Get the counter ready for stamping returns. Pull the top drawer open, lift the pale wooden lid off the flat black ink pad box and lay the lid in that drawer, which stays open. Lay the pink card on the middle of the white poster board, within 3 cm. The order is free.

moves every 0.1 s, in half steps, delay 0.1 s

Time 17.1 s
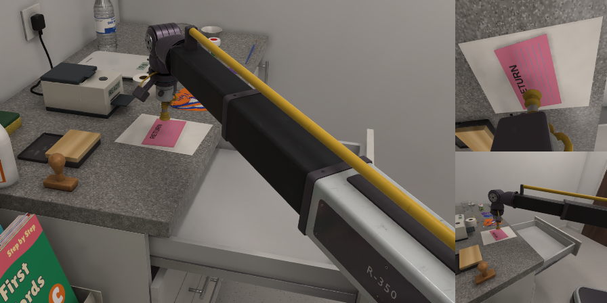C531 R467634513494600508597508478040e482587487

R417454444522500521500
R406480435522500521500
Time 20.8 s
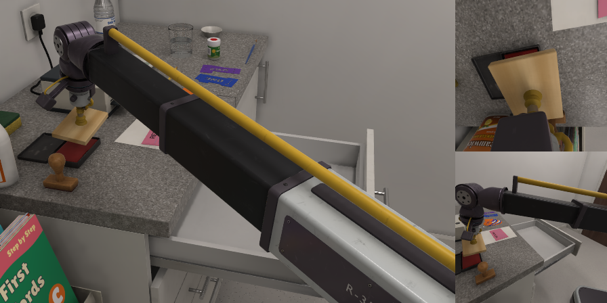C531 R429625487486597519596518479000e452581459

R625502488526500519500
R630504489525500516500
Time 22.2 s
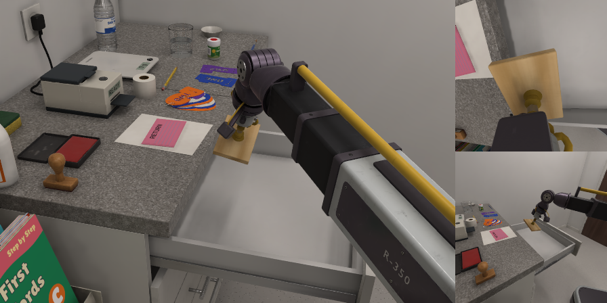C531 R512629479484593532595523481000e529587441

R575596493475500487500
R557608495475500487500
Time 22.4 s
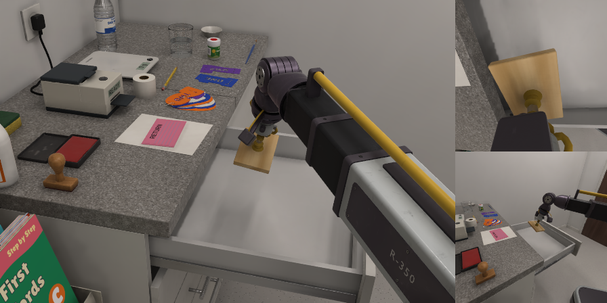C531 R522636478488596524596517479000e535591443

R536618499477500488500
R520622498480500490500
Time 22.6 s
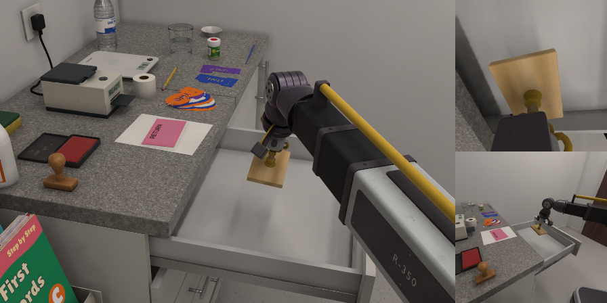C531 R528646478492598516597512478000e539599446

R508618498483500489500
R503610499486500492500
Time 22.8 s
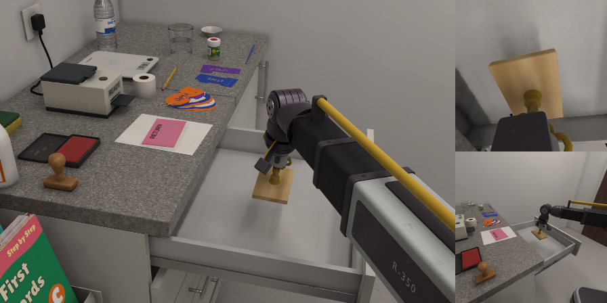C531 R530657478495599509597507477000e539608449

R500586500492500495500
R500562500
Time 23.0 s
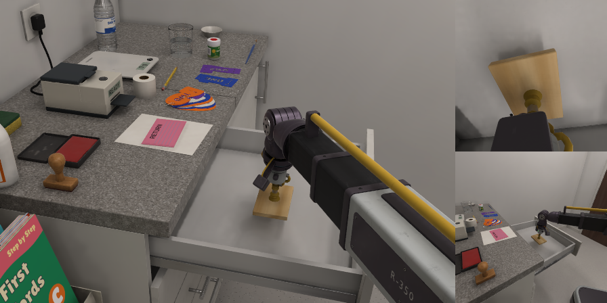C531 R530668478499600505597502477000e538617452

R500540500
R500528500500500500500
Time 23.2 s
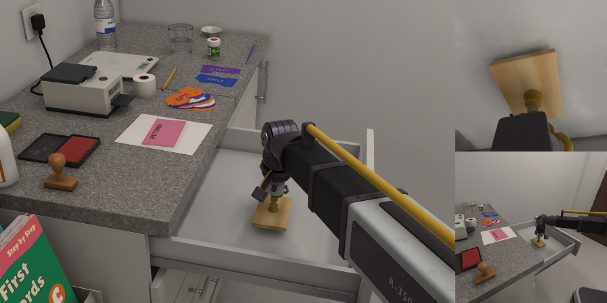C531 R530675478499600503597501477000e538623452

R500516500
hold
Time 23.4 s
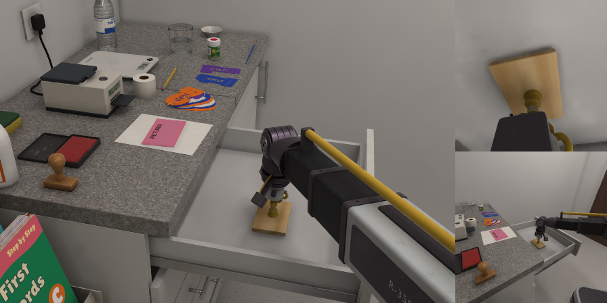C531 R530678478499600503597501477000e538625453

hold
R500504500500500500530
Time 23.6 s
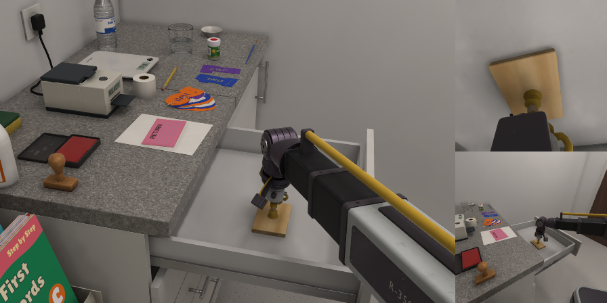C531 R530678478499600503597502477000e538626453

hold
hold
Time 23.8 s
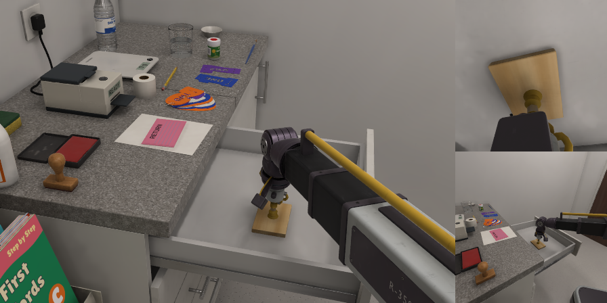C531 R530679478499600503597502477000e538626453

hold
hold
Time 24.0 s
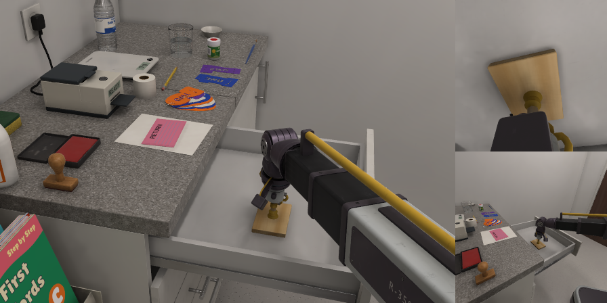C531 R530679478499600503597502477040e538626453

hold
R500490500
R500474500
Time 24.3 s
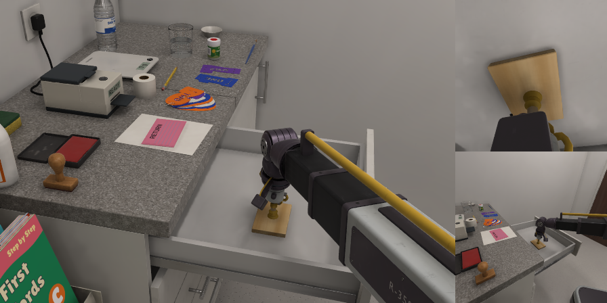C531 R530679478499600503597502477040e538626453

R500450496504500500500
R503428488511500502500
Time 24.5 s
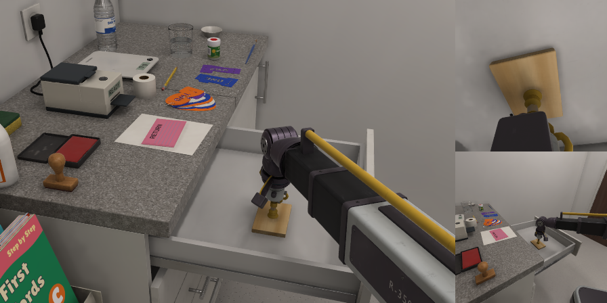C531 R530677478499600503597502477040e538625453

R505408480520500505500
R509394475527500510500
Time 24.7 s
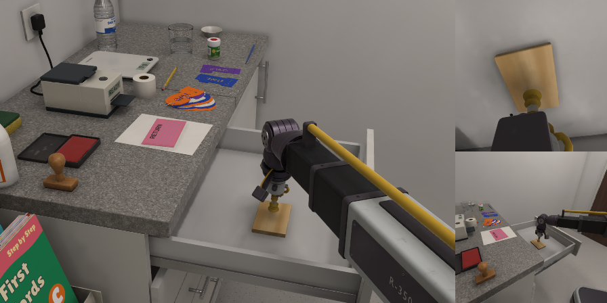C531 R531671477499600505597503477040e538619450

R509386470531500510500
R510384469533500511500
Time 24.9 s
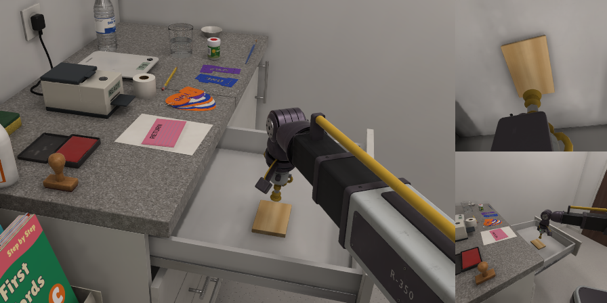C531 R531661475496599514597507478040e540611444

R509390470532500508500
R508402472528500508500
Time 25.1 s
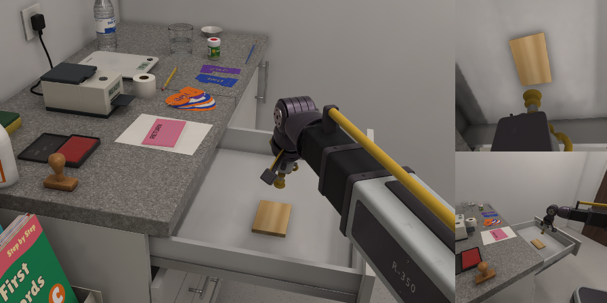C531 R532650472493597524597513479040e543603436

R507422478522500507500
R504446486516500505500
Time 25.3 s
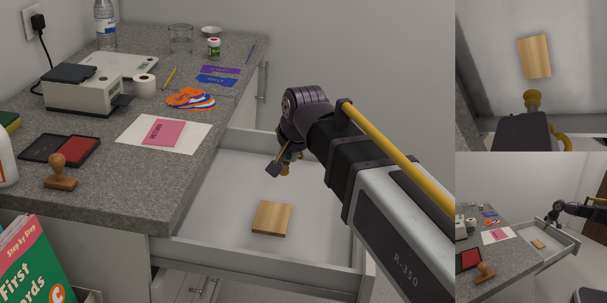C531 R533640469490594534596517480040e545596429

R503470492510500504500
R501486498
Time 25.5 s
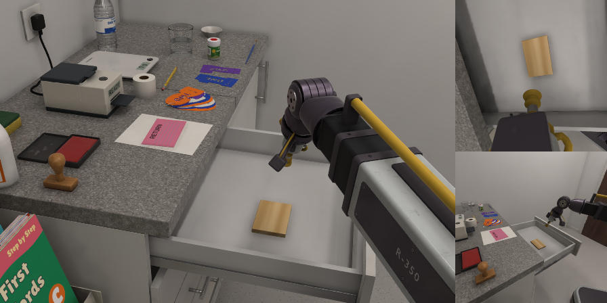C531 R534634467488591539596520481040e546592425

hold
hold
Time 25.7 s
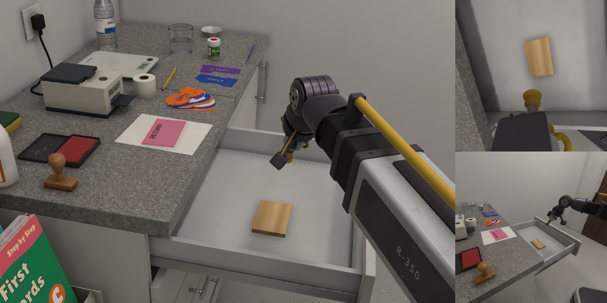C531 R534633467488591541596521482040e546591423

hold
hold
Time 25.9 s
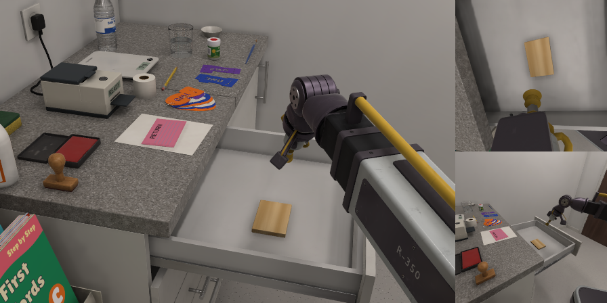C531 R534633467488591541596521482040e547591423

hold
hold
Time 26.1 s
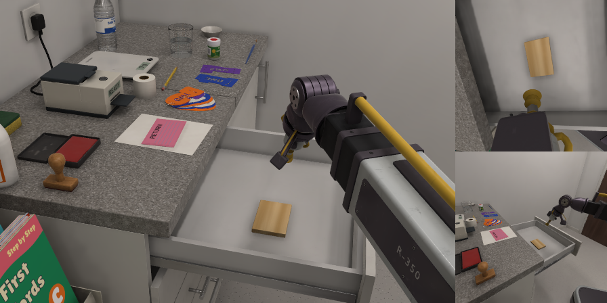C531 R534633467488591541596521482040e547591423

hold
hold
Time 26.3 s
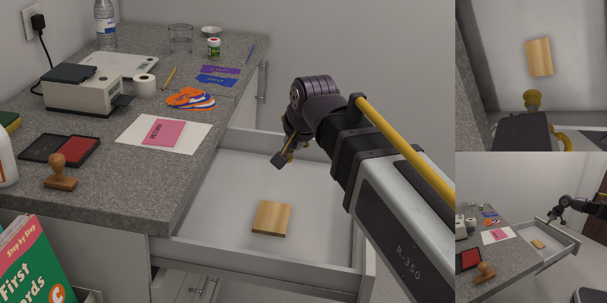C531 R534633467488591541596521482040e547591423

hold
hold
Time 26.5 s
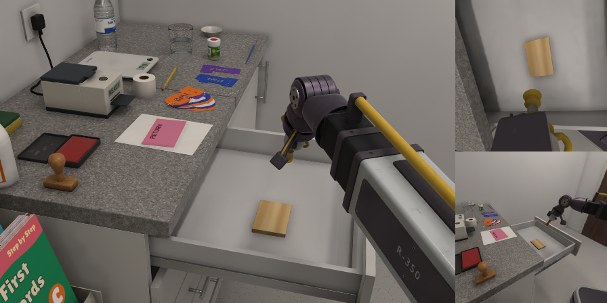C531 R534633467488591541596521482040e547591423

done
